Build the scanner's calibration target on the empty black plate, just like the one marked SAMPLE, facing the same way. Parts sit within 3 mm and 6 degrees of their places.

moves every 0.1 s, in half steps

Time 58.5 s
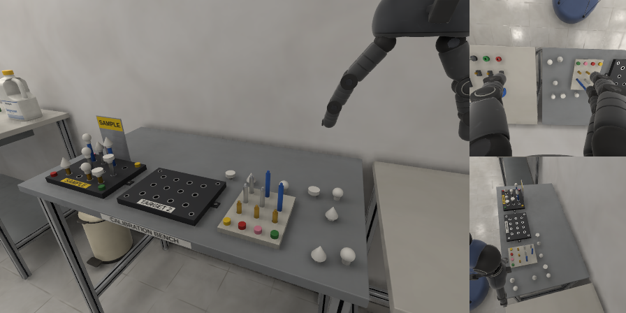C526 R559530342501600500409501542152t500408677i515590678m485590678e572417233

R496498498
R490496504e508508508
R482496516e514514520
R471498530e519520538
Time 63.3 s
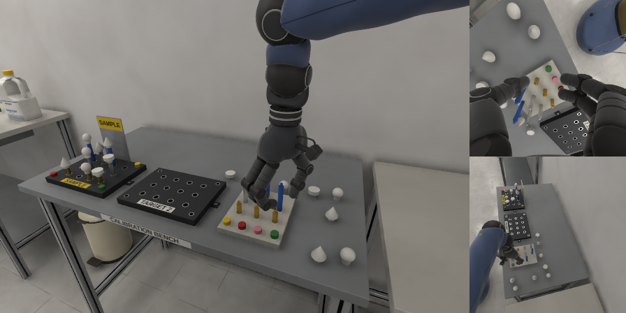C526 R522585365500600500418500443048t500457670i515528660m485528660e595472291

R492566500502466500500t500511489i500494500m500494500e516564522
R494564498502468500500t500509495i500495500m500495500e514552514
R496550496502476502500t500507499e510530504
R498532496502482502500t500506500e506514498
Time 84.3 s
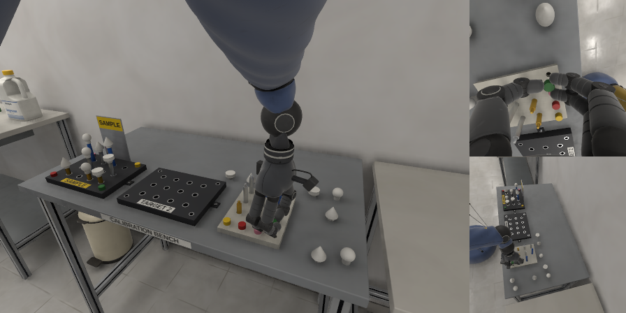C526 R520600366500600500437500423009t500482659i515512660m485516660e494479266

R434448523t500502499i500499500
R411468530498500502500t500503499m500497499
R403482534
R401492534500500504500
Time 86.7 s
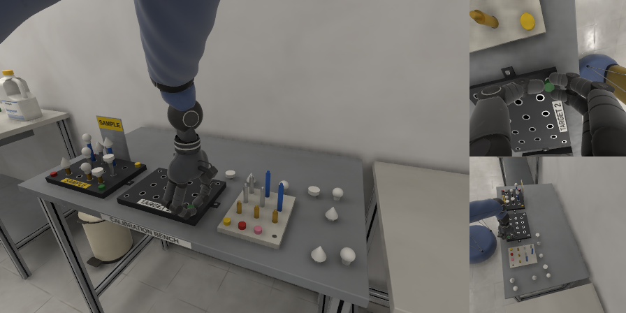C526 R469606385496600500437498423008t500483659i515511660m485516661e494468292

R498504500e508518496
R496506500e508516498
R498508498
R498508498
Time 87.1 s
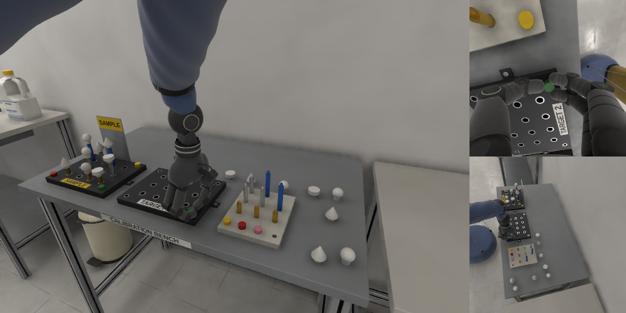C526 R469608385496600500437498423008t500483659i515511660m485516661e495469292

R498506500
R498502500
hold
hold
Rt500501500i500499500m500498499
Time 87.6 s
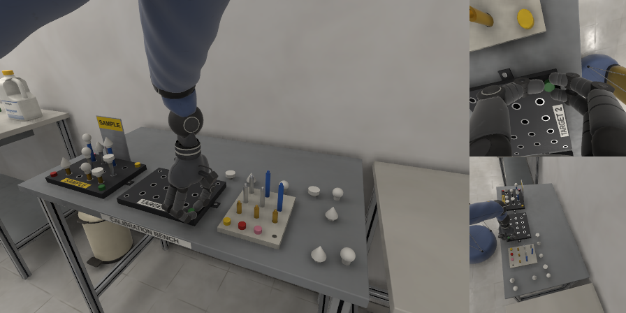C526 R469609385496600500437498423008t500483659i515511660m485516661e495470293

Rt500501500i500499500m500499500
Rt500499500i500501500m500501500
Rt500497500i500503500m500503500
Rt500496500i500505500m500504500
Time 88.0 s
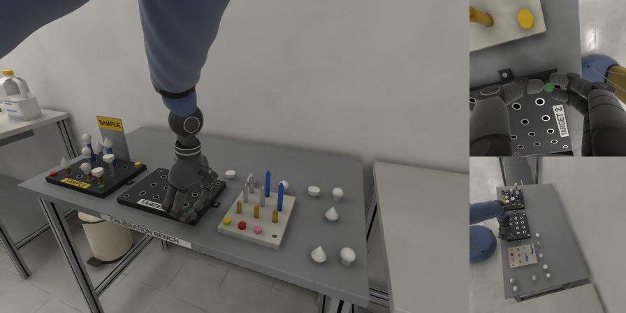C526 R469609385496600500437498423012t500481659i515513660m485518661e495470293

Rt500496500i500505500m500504500
hold
hold
Ri500503500
Rt500501500
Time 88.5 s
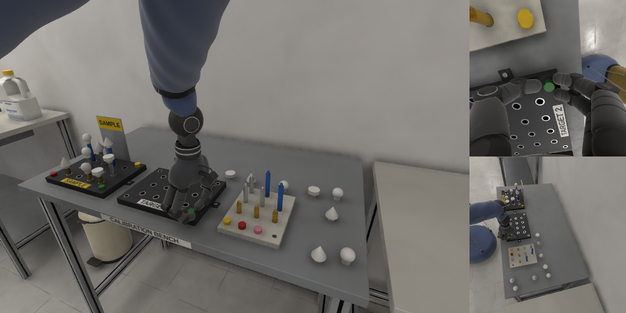C526 R469609385496600500437498423020t500477659i515518660m485521661e495470293

R496490500
R498476500
R506460496500496498500m500499500
R522448488500488498500m500499499
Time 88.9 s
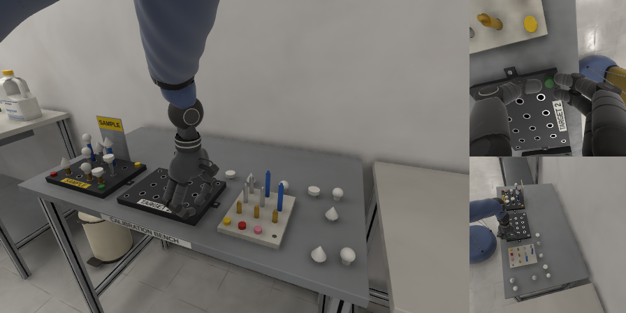C526 R470603385497600500439499421019t500479659i515520661m485521661e494468291

R546450481500482498500
R570464475500480498500
R583482469500478498500
R589494468500476496500
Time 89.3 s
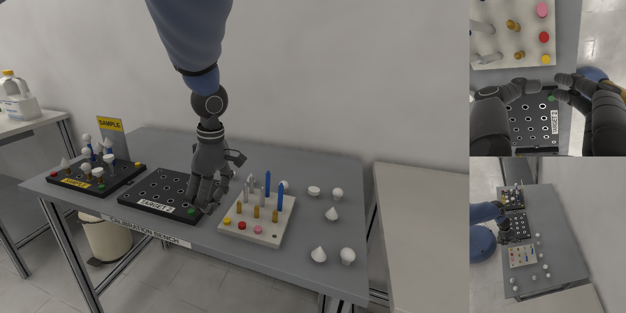C526 R487597379497600501452500412019t500479659i515520661m485520660e493469279

R585504469500476494500
R573514471498480494500
R552520479498484496500
R530520489500490496500
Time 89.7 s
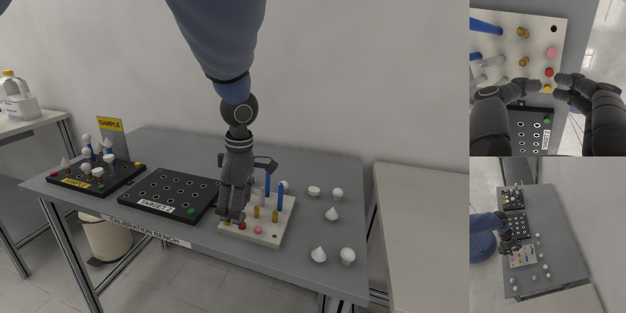C526 R501600374499600501465500406019t500479659i515520661m485520660e493473273

R514518492500494498500
R504512496
R498504498
R496498500500500498500
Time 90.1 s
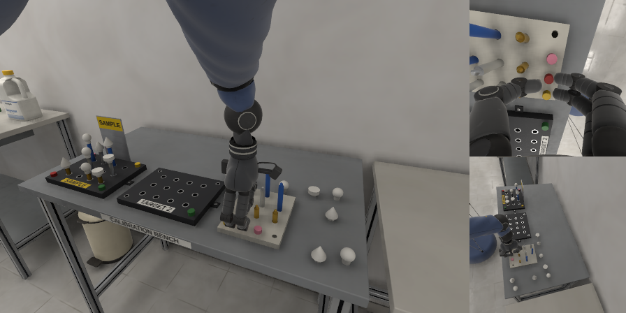C526 R502603373500600500467500406019t500479659i515520661m485520660e494474273

hold
hold
R498498498
hold
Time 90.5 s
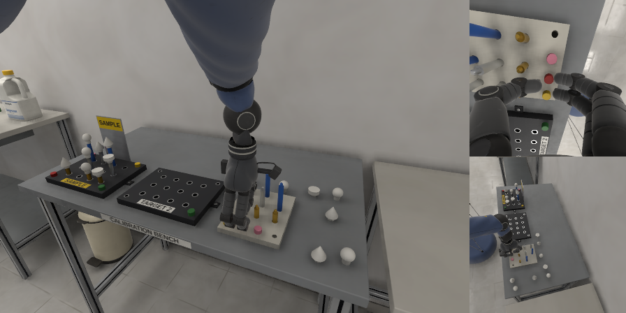C526 R502603373500600500467500406019t500479659i515520661m485520660e494474273

R498498500
R498510500
R498522500
R498526500
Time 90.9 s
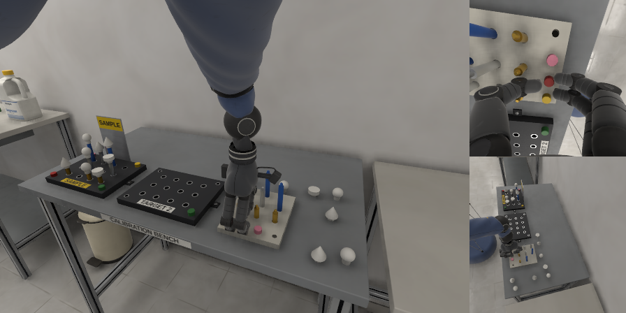C526 R503607373500600500467500406019t500479659i515520661m485520660e495475274

R498522500t500503500i500496500m500497500
R496516498t500505500i500494500m500495500
R496508498t500505500m500495500e506518500
Rt500504500i500494500m500495500
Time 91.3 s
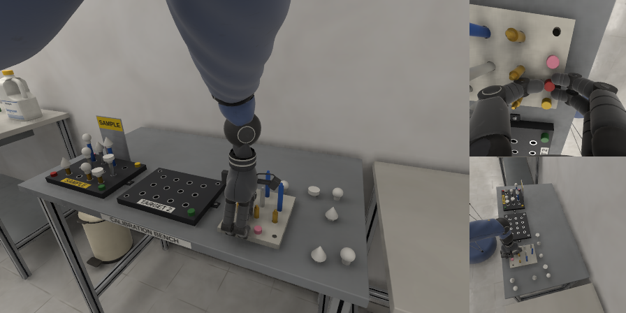C526 R502610373500600500467500406010t500483659i515515660m485516660e496478275

Rt500499500i500499500m500499500
Rt500501498i500499499m500499499
Ri500499498m500498498
Rt500503498i500498499m500497499
hold
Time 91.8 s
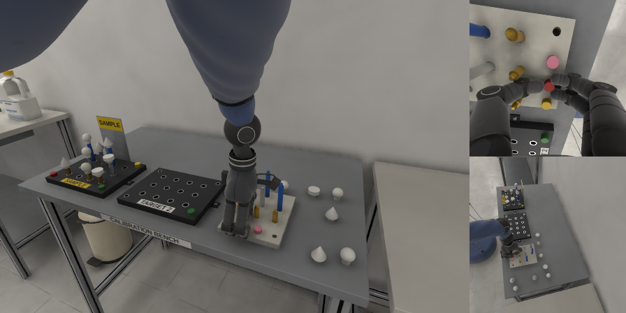C526 R502610373500600500467500406010t500483658i515514659m485515660e496478275

hold
R498480500
R496462500500502500500
R482440506500510500500
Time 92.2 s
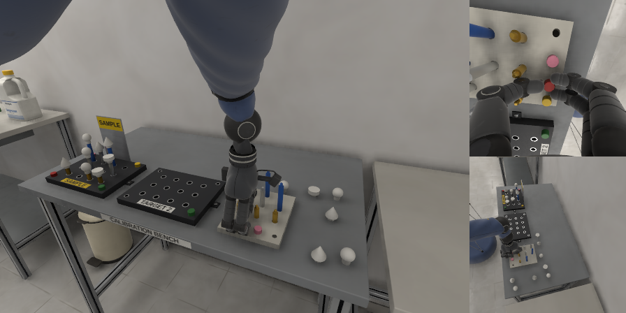C526 R502607373500600500466500406009t500483658i515513660m485515660e495476274

R462430513500518500500m500498499
R438444523500526500500
R417464531498534502500
R407480534498536502500
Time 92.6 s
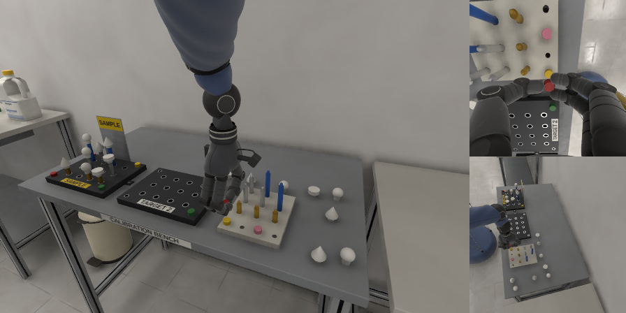C526 R490595378500600500449500414009t500483658i515513660m485515660e493469277

R405488536500536502500
R401494536500536504500
R401496534500536504500
R403496534502536504500
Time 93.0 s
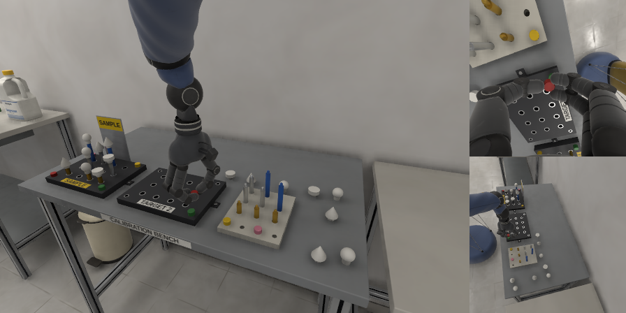C526 R470594386500600500427500431009t500483658i515513660m485515660e491462290

R403498536502538504500e497488560
R403498536500538504500e495486568
R401498536500536504500e491484572
R403498536500536504500
